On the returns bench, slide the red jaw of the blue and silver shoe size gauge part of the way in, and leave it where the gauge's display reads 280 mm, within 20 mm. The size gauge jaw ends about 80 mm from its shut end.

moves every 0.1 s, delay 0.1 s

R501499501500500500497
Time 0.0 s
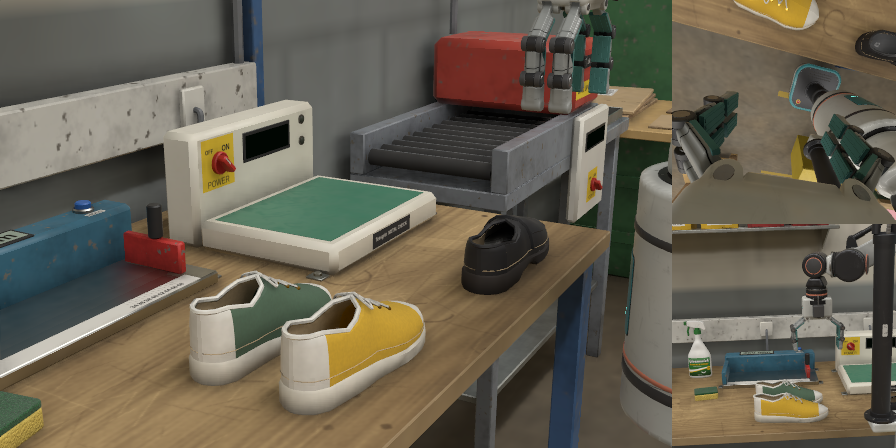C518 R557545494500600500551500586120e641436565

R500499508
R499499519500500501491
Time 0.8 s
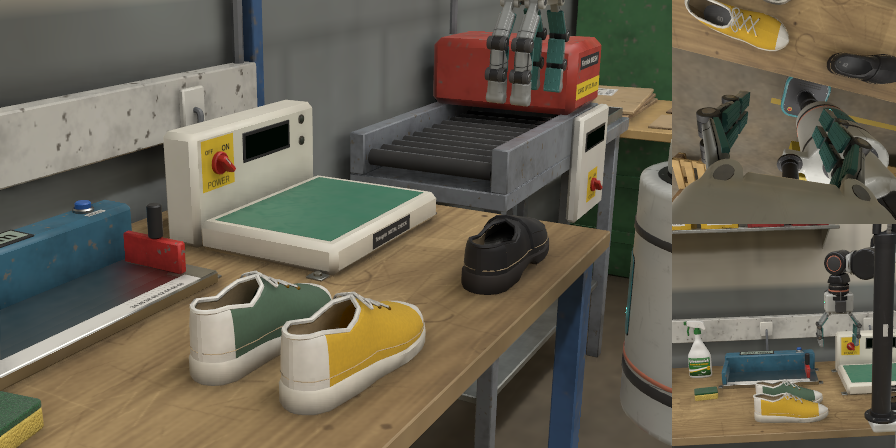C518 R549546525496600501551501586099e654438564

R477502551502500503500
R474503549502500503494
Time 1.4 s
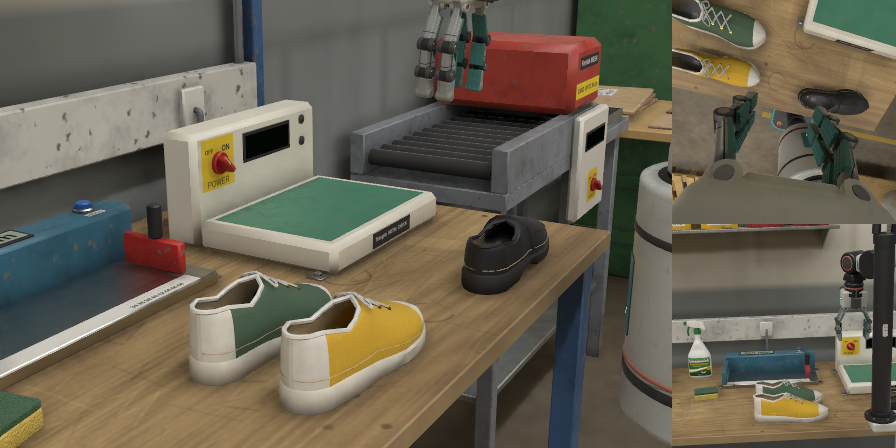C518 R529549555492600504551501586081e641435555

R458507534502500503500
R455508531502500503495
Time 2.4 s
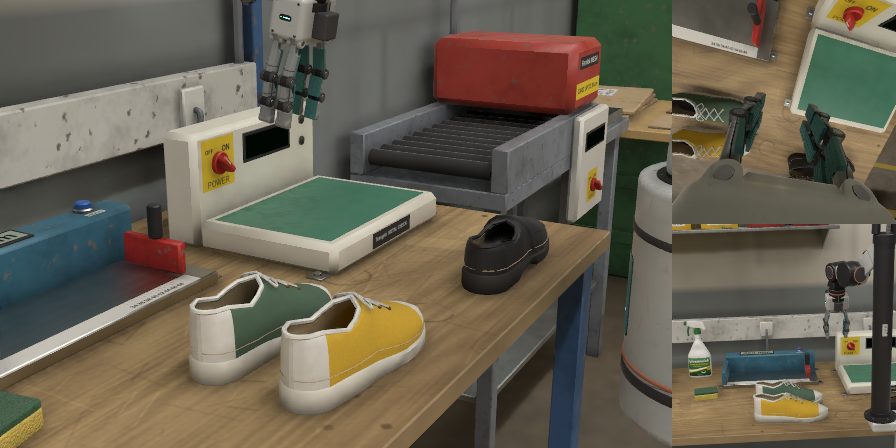C518 R475563577485598510551500586060e587443559

R449517501502500503500
R450518499502500503500
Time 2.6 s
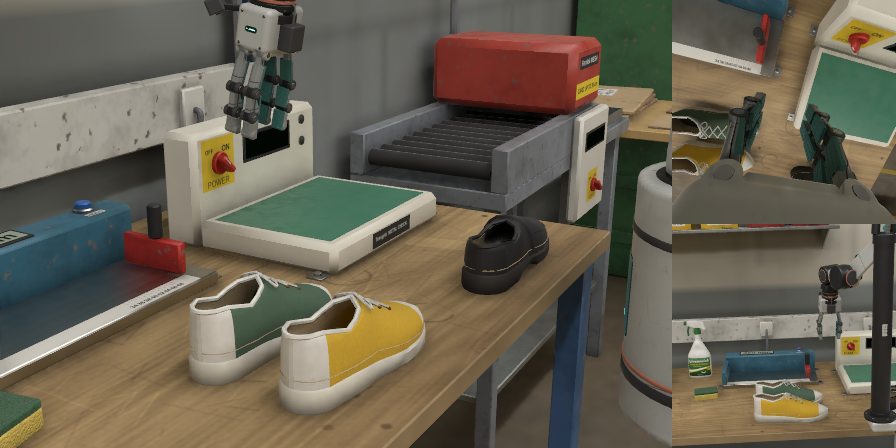C518 R463567577483598511551499586060e577448560

R450520496501500503500
R451523495501500503500
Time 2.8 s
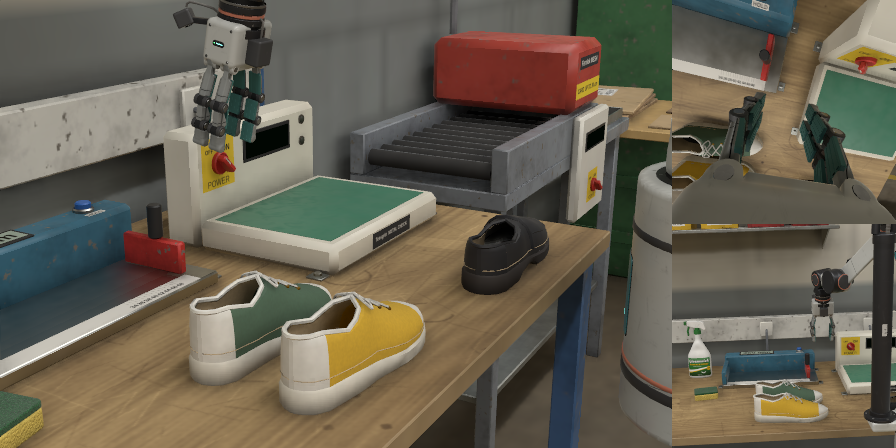C518 R452572576481598512551499586060e568454560

R459523496501500503500
R469521497
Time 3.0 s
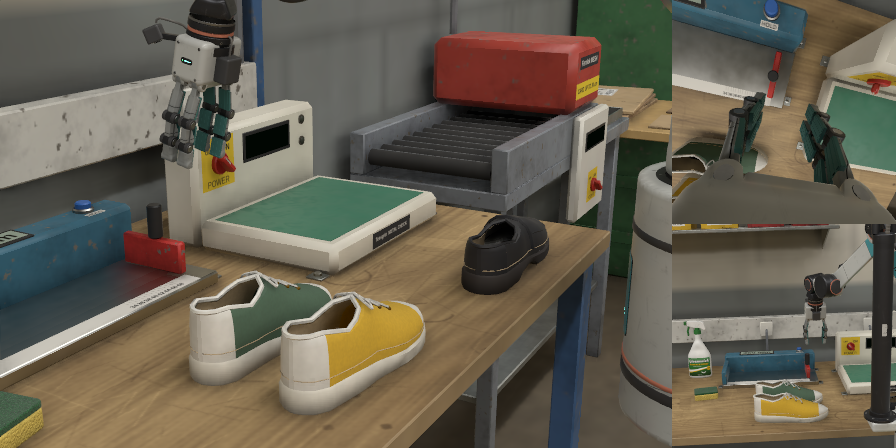C518 R442577575480597513551499586060e560461560

R481518498501500502500
R489515499
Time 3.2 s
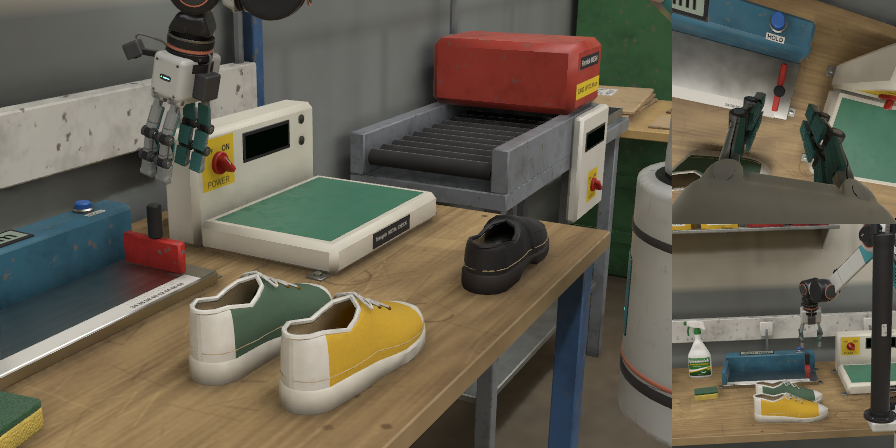C518 R437582575479597513551499586060e555465559

R495509500
hold
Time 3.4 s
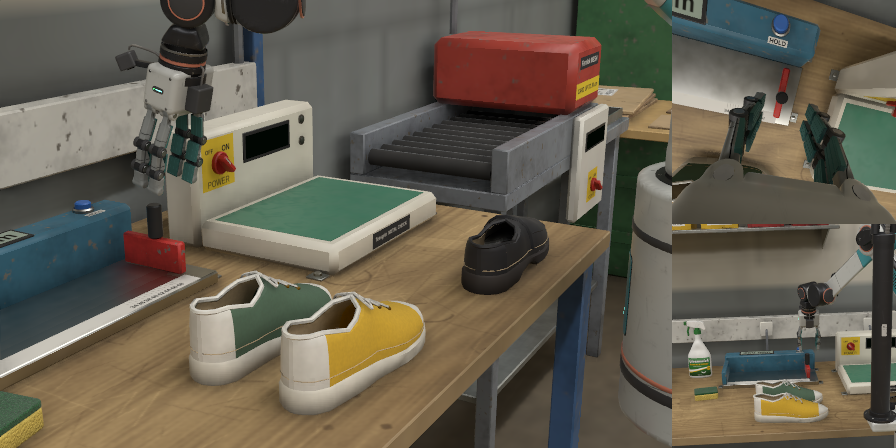C518 R435585575479597514551499586060e553467559

R501499501500500501500
R502498500
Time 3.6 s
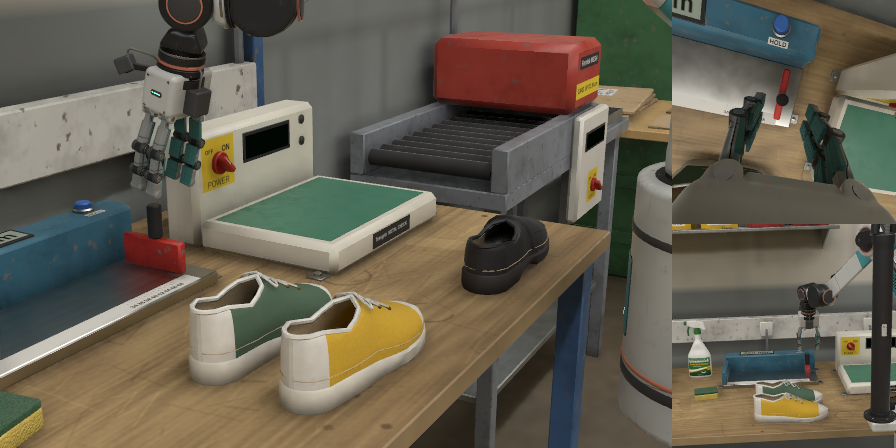C518 R435585575478597514551499586060e553467559

hold
hold
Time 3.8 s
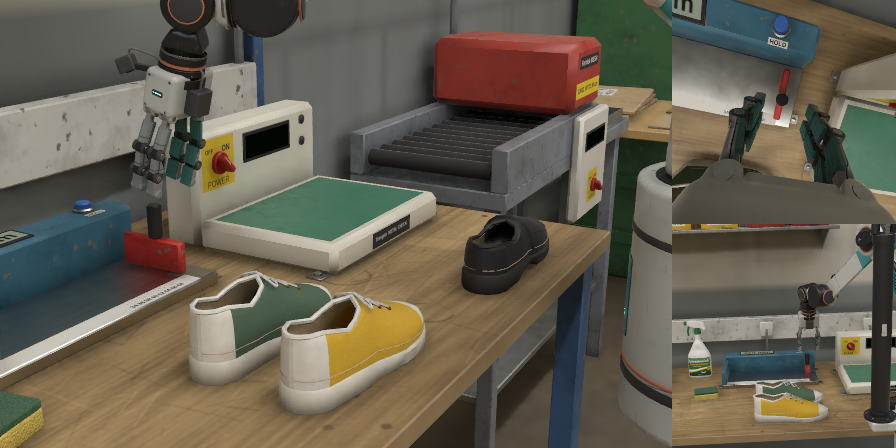C518 R435585575478597514551500586060e553467559

hold
R502496501
hold
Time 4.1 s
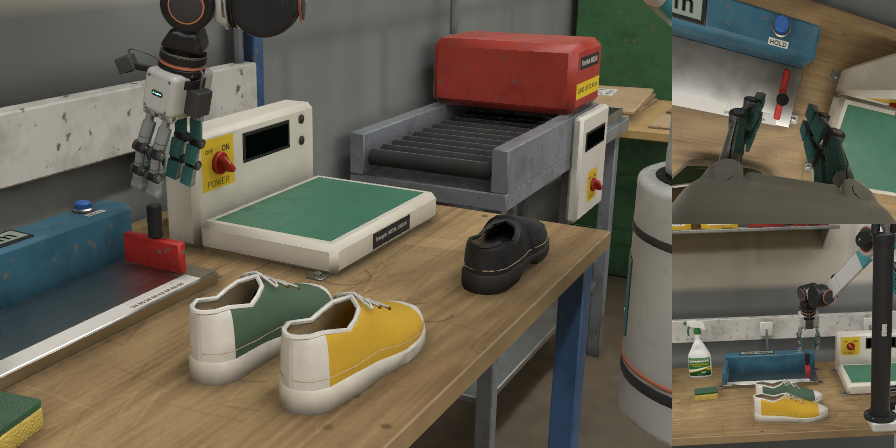C518 R435584575478597514551500586060e553467559

hold
hold
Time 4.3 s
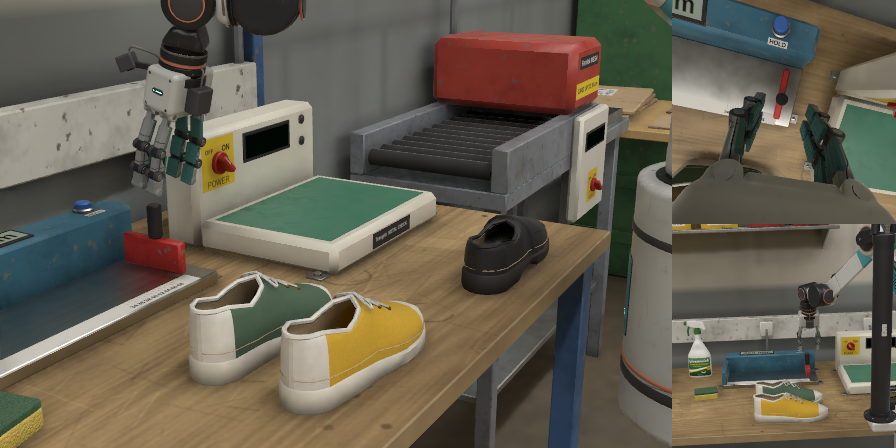C518 R436584575478597514551500586060e554467559

R499505501
R497512503500500500497
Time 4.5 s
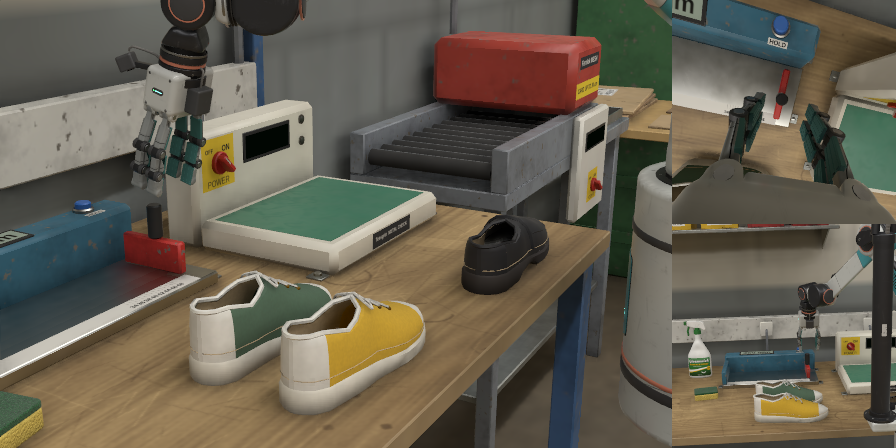C518 R435585575478597514551500586060e553467560

R494518505
R493521505499499500491
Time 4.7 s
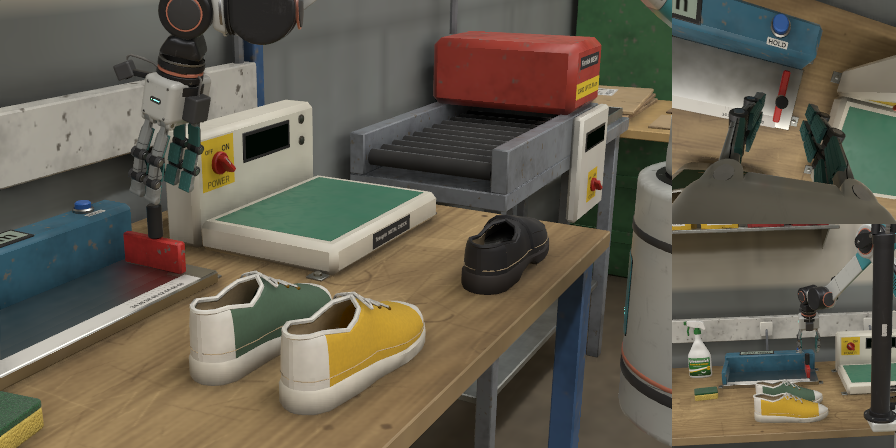C518 R434590576478597514551499586057e550470560

R493523505
R494523505500500501496
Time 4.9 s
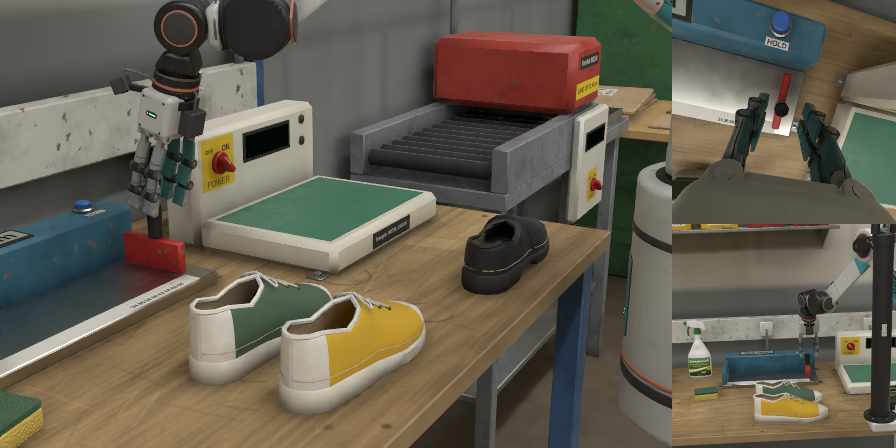C518 R432595577478597513550500586051e547474561

R496520504
R497516503
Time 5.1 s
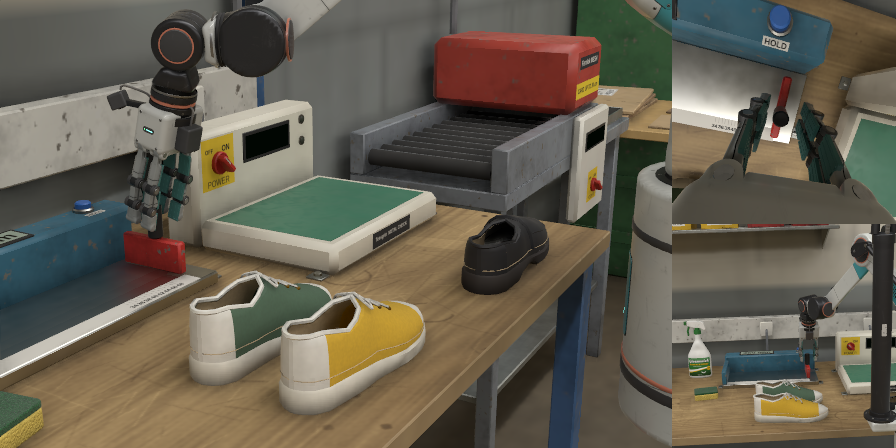C518 R430600578477597513551500586047e545477561

R498511503
R499507502
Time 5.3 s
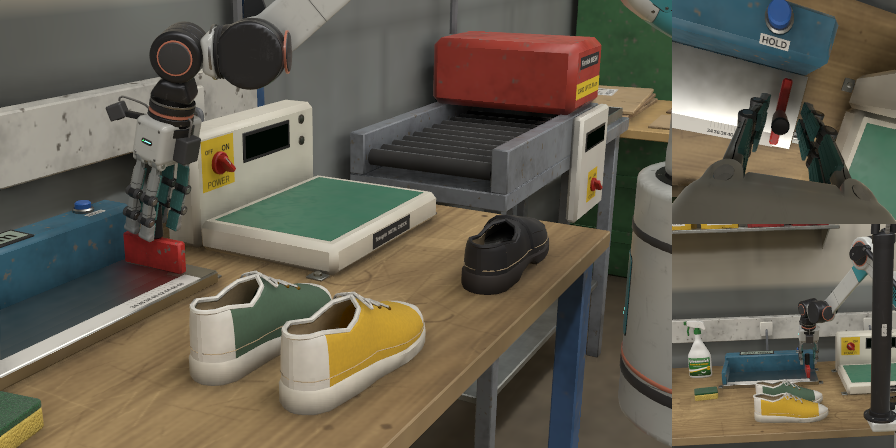C518 R430603578477597513551500586047e543480562

R500503501
R501500500500500500497
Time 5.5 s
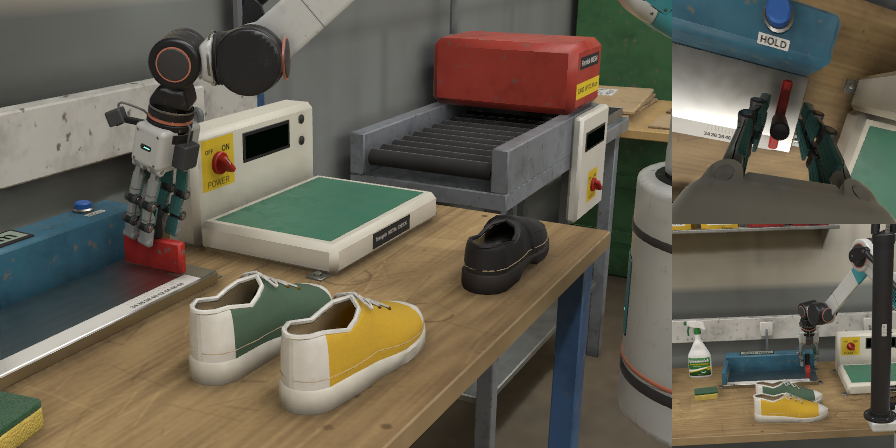C518 R429605578477597513551500586047e543480562

hold
R502498500500500500466
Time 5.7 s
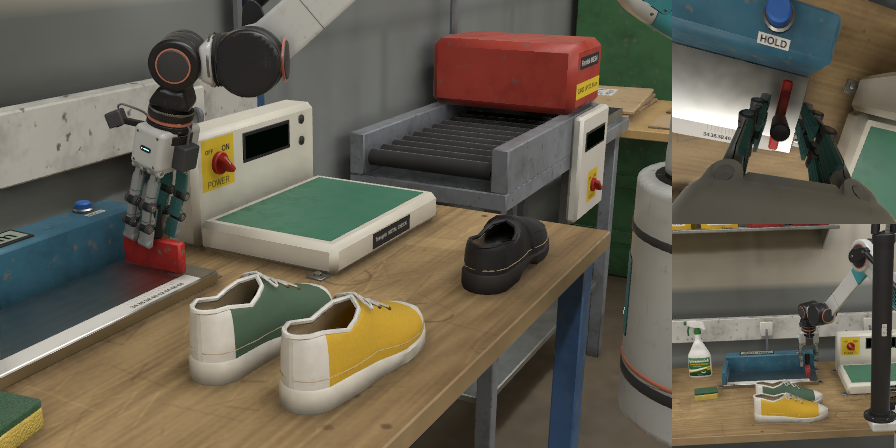C518 R429605578478597513551500586044e543481562

hold
R501498501
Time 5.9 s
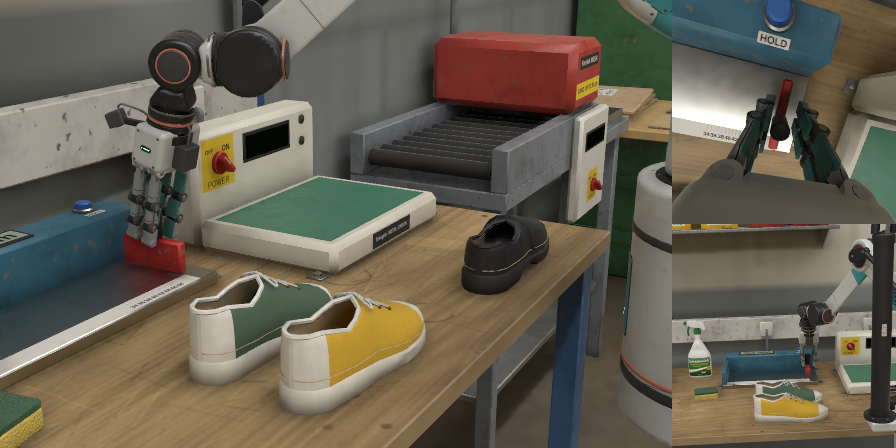C518 R429605578478597513551500586021e543480562

hold
hold
hold
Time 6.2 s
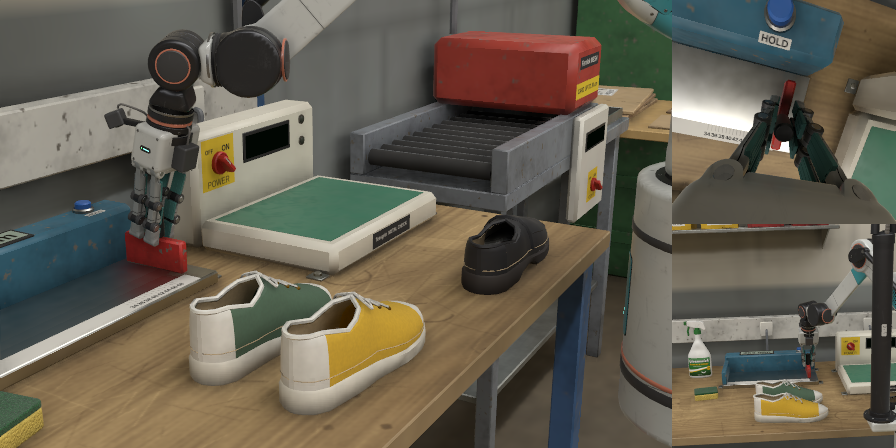C518 R429605578478597513551500586021e543481562

R499497498
R497497494
R493497488
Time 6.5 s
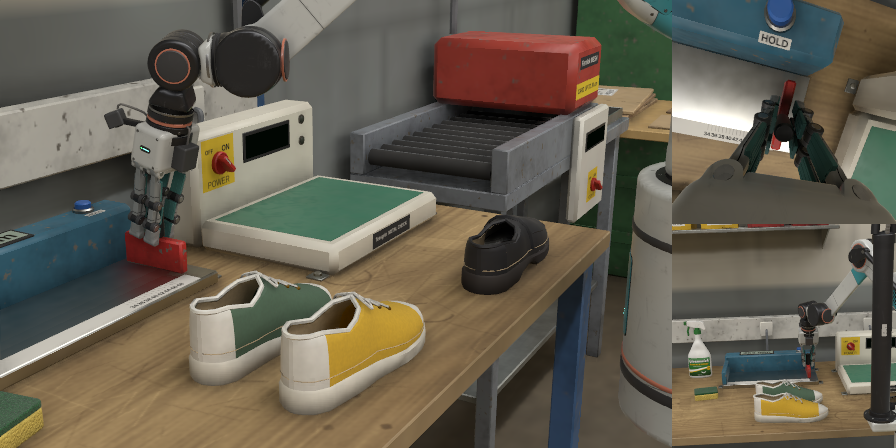C518 R429605578478597513551500586021e542481561

R490497482
R488497480
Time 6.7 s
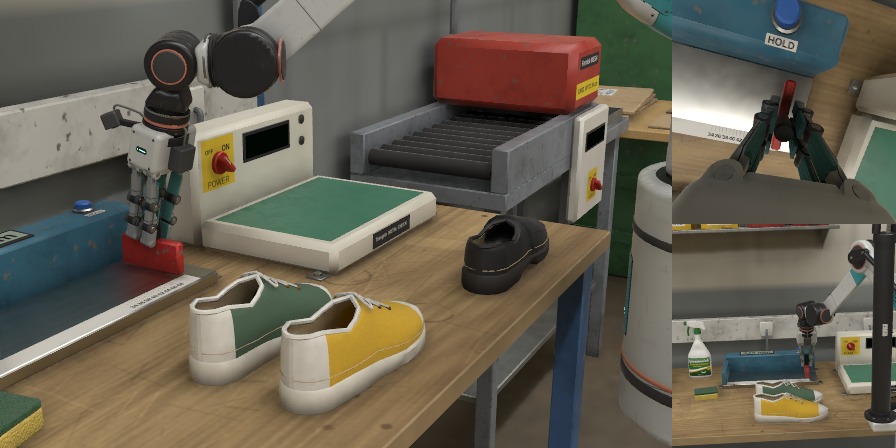C518 R427605575478597513551500586021e541482560

R489497481
R490497482
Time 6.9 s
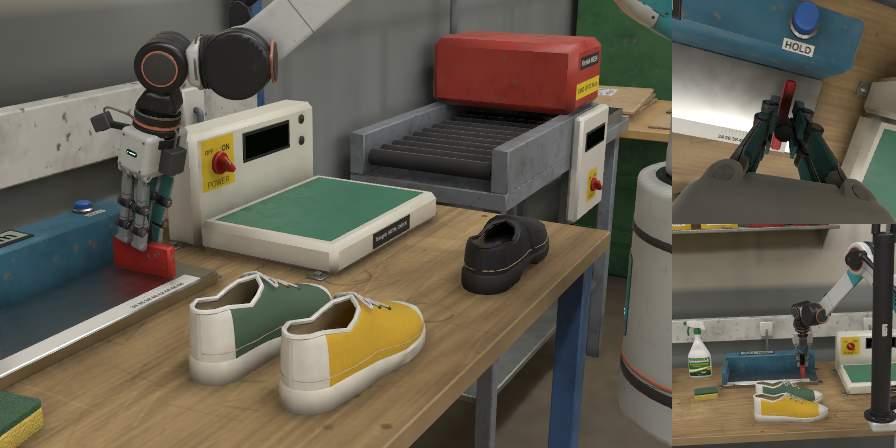C518 R425605571478597513551500586021e540484558

R490497481
R490497482
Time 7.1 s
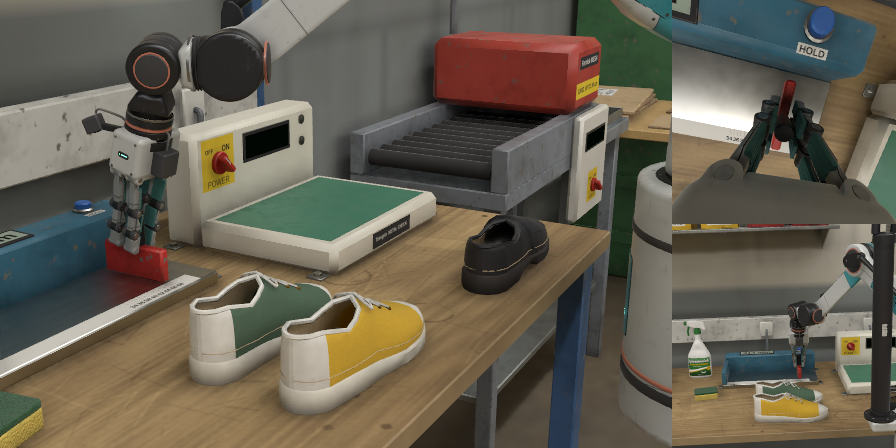C518 R423605567478597513551500586021e539485556

R491497484
R494497488
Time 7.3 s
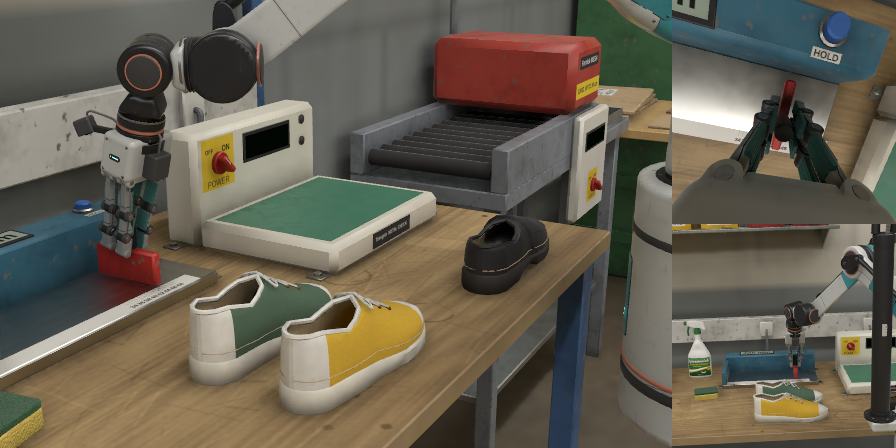C518 R421605564478597513551500586021e539486555

R496497491
hold
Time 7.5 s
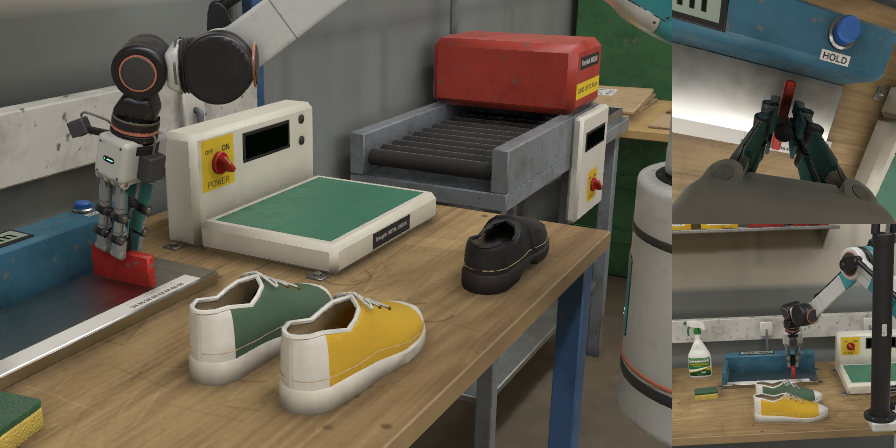C518 R420605563478597513551500586021e538487554

R499497496
hold
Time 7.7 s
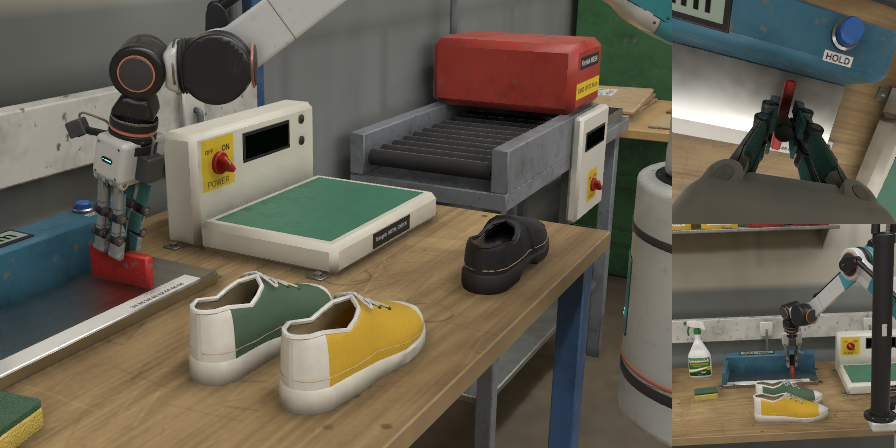C518 R420605563478597513551500586021e538487554

hold
R500497499
R501497500500499501524
hold
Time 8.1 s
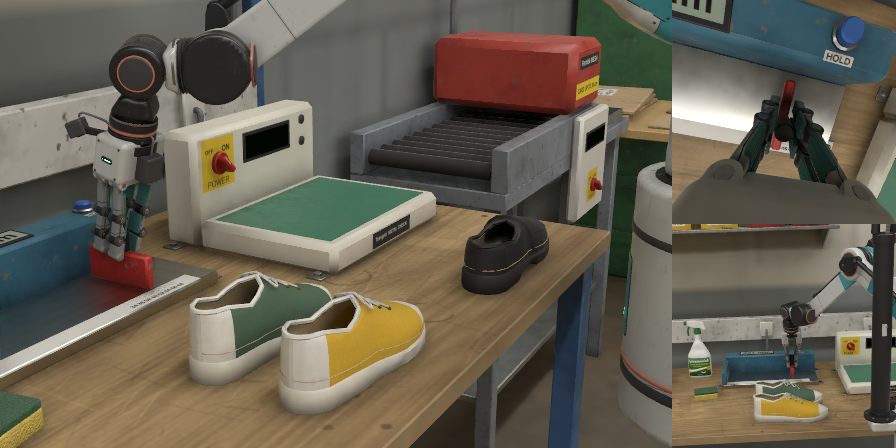C518 R420605563478597513551500586021e538487554

hold
R502498501500500500500
